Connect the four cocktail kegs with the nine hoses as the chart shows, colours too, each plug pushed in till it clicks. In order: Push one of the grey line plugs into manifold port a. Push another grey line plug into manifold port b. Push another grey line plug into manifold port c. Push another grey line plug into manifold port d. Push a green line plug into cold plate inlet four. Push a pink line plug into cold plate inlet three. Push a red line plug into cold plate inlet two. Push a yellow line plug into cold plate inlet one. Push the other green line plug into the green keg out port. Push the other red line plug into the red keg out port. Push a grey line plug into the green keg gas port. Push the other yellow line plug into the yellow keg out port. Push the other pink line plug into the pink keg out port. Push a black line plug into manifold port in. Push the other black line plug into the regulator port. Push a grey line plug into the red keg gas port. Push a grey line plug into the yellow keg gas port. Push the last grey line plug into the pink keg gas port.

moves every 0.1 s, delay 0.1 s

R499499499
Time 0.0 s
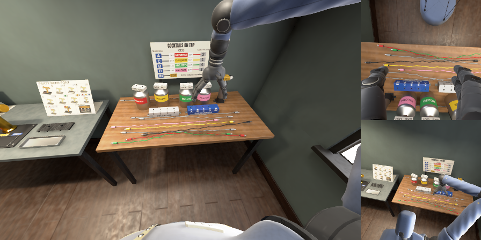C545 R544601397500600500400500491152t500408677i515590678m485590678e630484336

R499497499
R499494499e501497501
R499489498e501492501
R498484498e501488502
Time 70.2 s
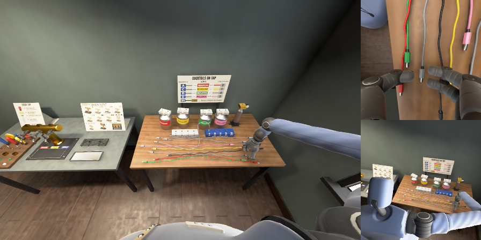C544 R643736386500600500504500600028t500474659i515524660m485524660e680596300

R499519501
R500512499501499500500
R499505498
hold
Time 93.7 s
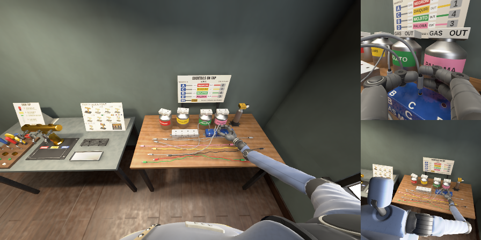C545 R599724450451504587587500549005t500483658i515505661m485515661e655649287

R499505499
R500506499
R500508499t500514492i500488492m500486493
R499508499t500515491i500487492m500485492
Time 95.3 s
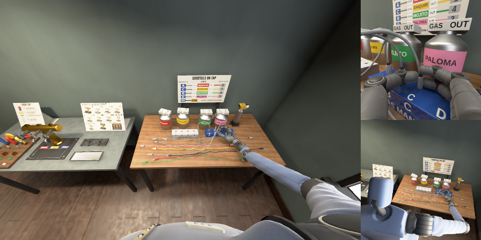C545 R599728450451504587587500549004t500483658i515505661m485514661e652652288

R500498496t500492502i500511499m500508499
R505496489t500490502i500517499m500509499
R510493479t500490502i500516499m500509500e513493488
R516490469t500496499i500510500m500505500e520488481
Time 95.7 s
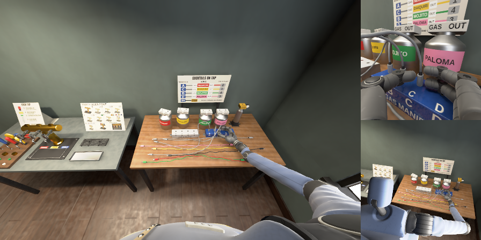C545 R600728448451504587587500549017t500478659i515515660m485520660e654651286

R520488462i500503501m500501500e524486475
R523488457501498500500t500501499e526483472
R523486457501497498500e527478474
R520482464499492495500
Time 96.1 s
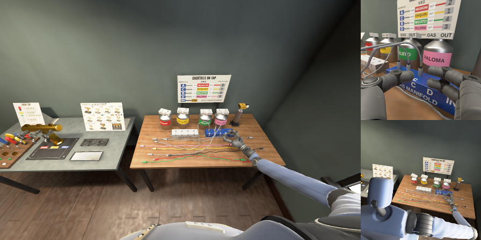C544 R610723431450504587587499550028t500474659i515525660m485524660e665644275

R516479473498487491500
R516476485498485489500
R517476495497485489500
R521482508496485489500
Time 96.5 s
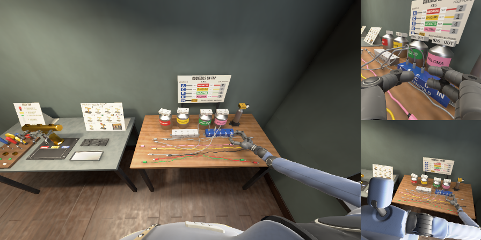C544 R617715421438514577576490564027t500474659i515524660m485524660e678626271

R524491516495485488500
R526497519494486487500e498484530
R526498519493488486500e495489530
R525499518492490485500e493490533
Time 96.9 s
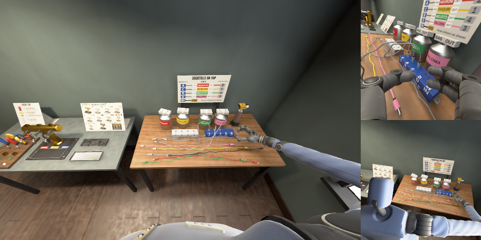C545 R628713427427531561559483579027t500474659i515524660m485524660e682614280

R526499517492491484500e491488536
R526499515492493483500e490489536
R525499513492495482500e489489534
R523500511492497482500e490487532
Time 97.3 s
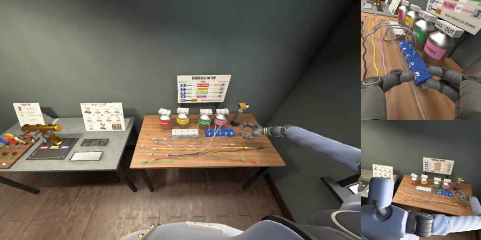C545 R639715434430552549546480587027t500474659i515524660m485524660e679609292

R522500511493498481500
R522500509493498481500
R521499507494498481500
R521500505494498480500
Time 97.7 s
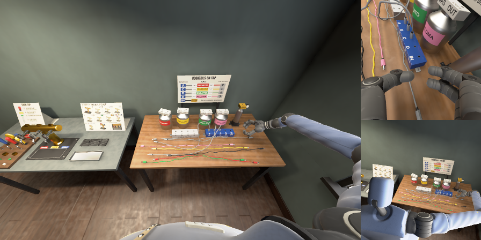C545 R649716438445573541537477590027t500474659i515524660m485524660e677603302

R522501503494498480500
R521500500494497481500
R519500497493496482500
R518501495492495483500
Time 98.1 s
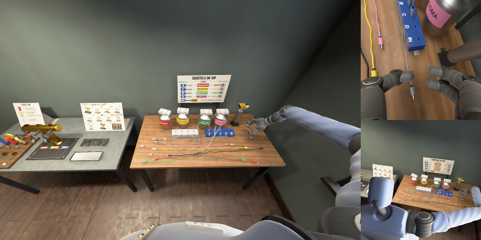C545 R660718439465588533526476593027t500474659i515524660m485524660e675597309

R517504493491494483500e483489529
R516507492490494484500e479492533
R514511493490493485500e474499536
R509518495488492486500
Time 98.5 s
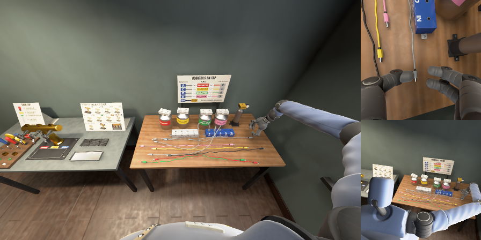C545 R667720436482596521515482597027t500474659i515524660m485524660e670592318

R505521498488492487500
R500522500489494490500
R499520499492496493500
R498511499
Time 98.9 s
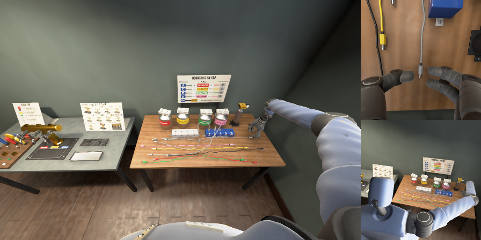C545 R671731434497600502501498600027t500474659i515524660m485524660e656595333

hold
hold
hold
hold
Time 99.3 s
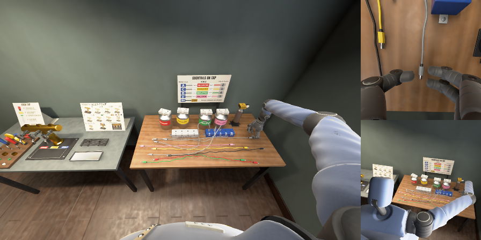C545 R671733434499600501500499600027t500474659i515524660m485524660e652597337

hold
R497509500
R496519501499500499500
R495524500
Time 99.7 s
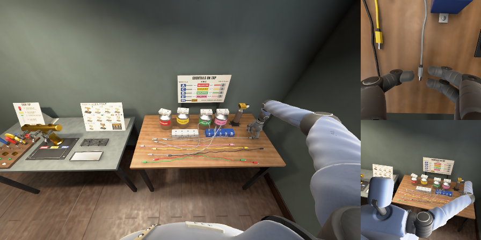C545 R671735435500600500500500600027t500474659i515524660m485524660e650598338

R496522500
R498517498
R498512497
hold
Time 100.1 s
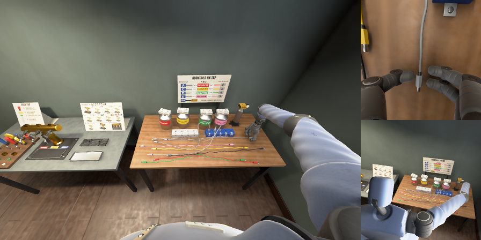C545 R670746436500600499500501600027t500474659i515524660m485524660e639606343

R498499496
hold
hold
hold
R497499497t500505500i500495500m500495500
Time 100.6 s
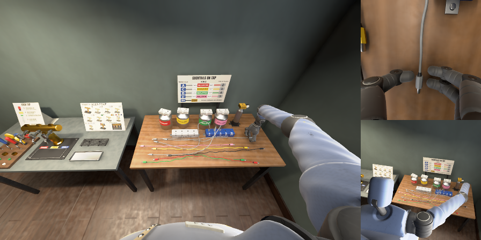C545 R671747436500600500500500600027t500474659i515524660m485524660e637608344

R497500496
R497500496i500495500
Rt500503500i500495500m500495500
Rt500503500i500496500m500495500
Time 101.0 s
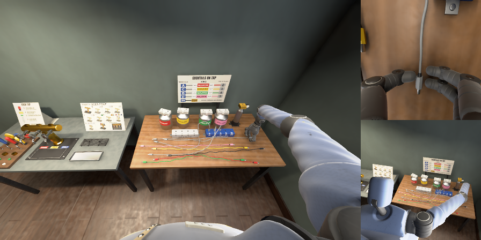C545 R671747436500600499500501600020t500478658i515520660m485520660e637608344

Ri500496500
Rt500503500i500496500m500496500
Rt500498501i500496501m500501501
Ri500496501
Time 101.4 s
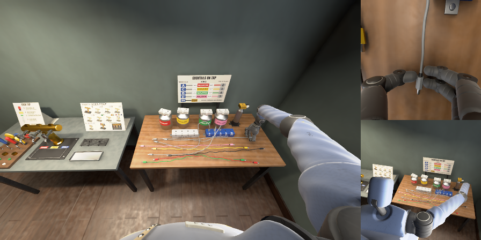C545 R671747436500600499500501600012t500481658i515515659m485516660e637608345

Rt500498500i500496500
Ri500496500
Ri500496500
Ri500496501
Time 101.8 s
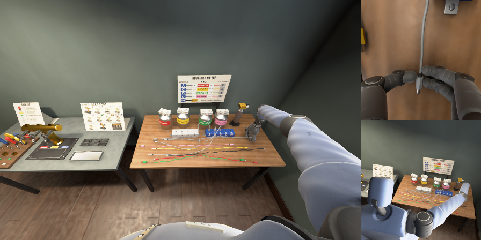C545 R671747436500600500500500600011t500480658i515511659m485516660e637608345

Ri500496501
Ri500496501
R498499495i500495500
R498494495t500502500i500500501m500499500
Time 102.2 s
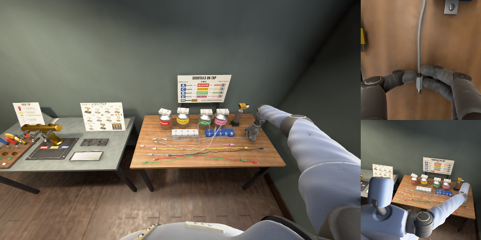C545 R671747436500600500500500600010t500479658i515508660m485516660e637608345

R498488495t500508497i500496497m500495498
R499480496t500515494i500492494m500489495
R499477496t500512495i500492495m500491496
R498484496t500509496i500494496m500492496
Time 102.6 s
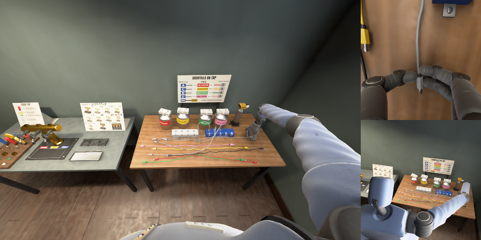C545 R671743436501600500500500600007t500482658i515506660m485516660e642605342

Rt500510495i500492496m500490496
R498498498t500511494i500491495m500489495
hold
Ri500491495
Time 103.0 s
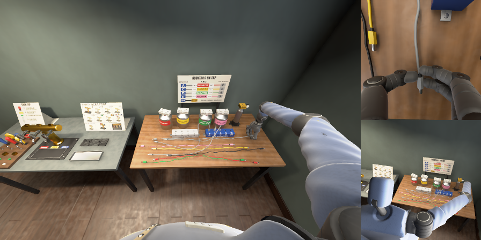C545 R670740436501600500500500600005t500483658i515505660m485516660e645602341

Rt500511494i500491495
hold
R498497497
hold
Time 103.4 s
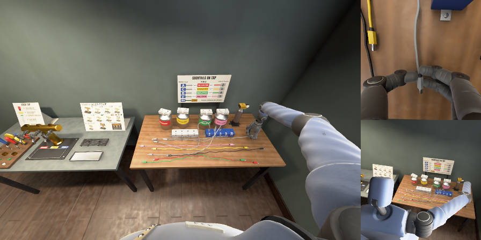C545 R670740436500600500500500600005t500483658i515505660m485516660e645602341

hold
hold
hold
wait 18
R499487497504503502500
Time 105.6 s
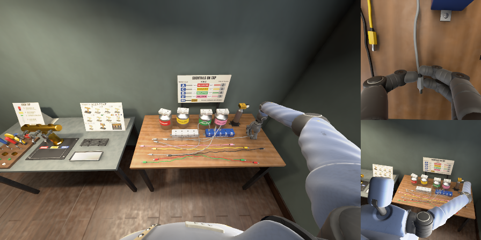C545 R670740436500600499500501600005t500483658i515505660m485516660e645602341

R499475497508506504500
R499470496511508507500t500513493i500490494m500487494e542486464
R494472499512509510500t500515492i500488493m500486493e535490465
R490476503512510511500t500516491i500487492m500484492
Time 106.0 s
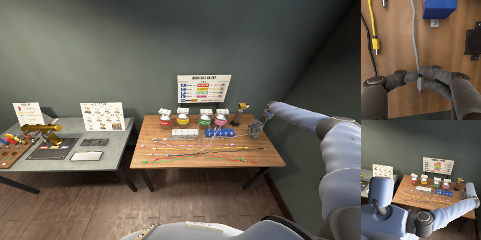C545 R669731436494599512510489599005t500483658i515505660m485516660e659597329

R486480506512509512500
R482485508511508513500t500516491
R481487509510508514500
R481489508510508515500
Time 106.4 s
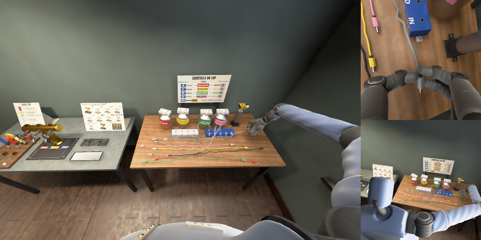C545 R664724439482595527524478595004t500484658i515504660m485516661e671595315

R481490507510507515500
R480490505510507515500
R479490504510507516500
R479490503509506516500
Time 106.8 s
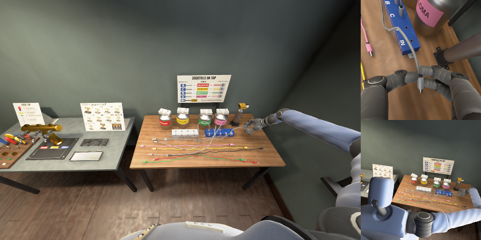C545 R654720443465583543542473587004t500484658i515504660m485516661e676599306

R479490503509505516500
R477491502509505516500
R477491501509506516500e501517484
R476490501510506516500e500518484
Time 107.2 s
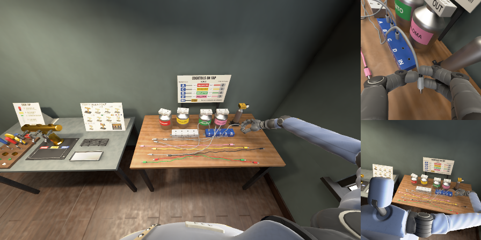C545 R645716445452568555555474580004t500484658i515504660m485516661e678604298

R476490501510506516500
R475491499510506515500
R474490498510507515500
R473490498510508515500
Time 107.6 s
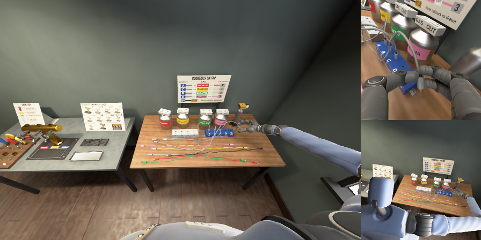C545 R635712446445549568567478571004t500484658i515504660m485516661e679611290

R473490497510508515500
R473490495509508515500
R472491494509509514500
R471499497509509514500e482539488
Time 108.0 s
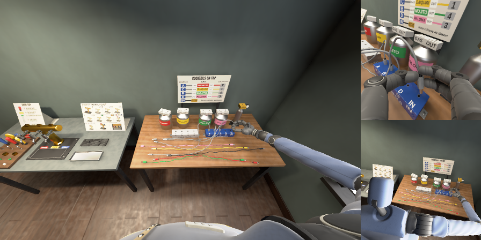C545 R625708445445531578578485561004t500484658i515504660m485516661e677621281

R472508501509509515500e473547494
R477519507509509514500e463554500
R483527511508508513500
R488527511505505508500
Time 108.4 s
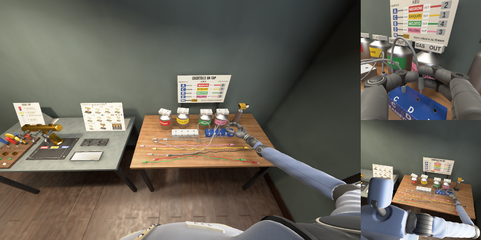C544 R614712447452508587588497548004t500484658i515504660m485516661e668638278

R492522509502503503500
R496511505t500515491
R497504500t500513492i500489493m500486493
R499499499t500512494i500490494m500487494
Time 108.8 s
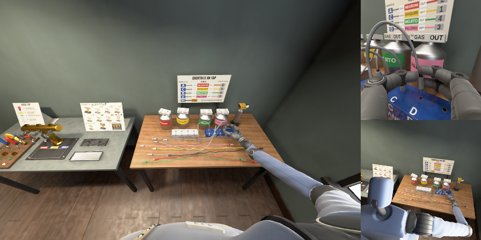C545 R611720451455503589589500545004t500484658i515504660m485516661e657650281

Rt500511494i500491494
hold
hold
hold
